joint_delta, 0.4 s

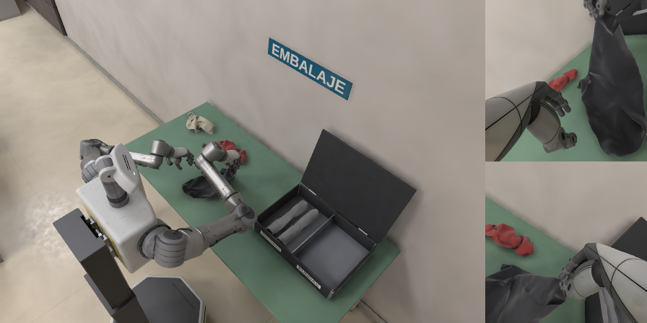R joints 62 14 -60 98 23 -104 84, 654 69 225, 3 0 -100, 99 -14 3, 0, tips 19 49 131, 25 62 135, 7 59 134, -11 56 131. L joints 13 64 -37 131 23 -66 58, 531 313 126, 6 -1 -100, -99 10 -6, 41, tips 14 -22 134, 25 -79 135, 7 -80 135, -12 -80 132. Torso joints 792. Base. Camera -154 -811 1603, 47 47 -75, 72 -69 2

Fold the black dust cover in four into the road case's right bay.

R549489522513527453504500t501518492i497484493m500494497r500500500 L475549534506533568471499t500500500i500501500m500500500r500501500 B500500500
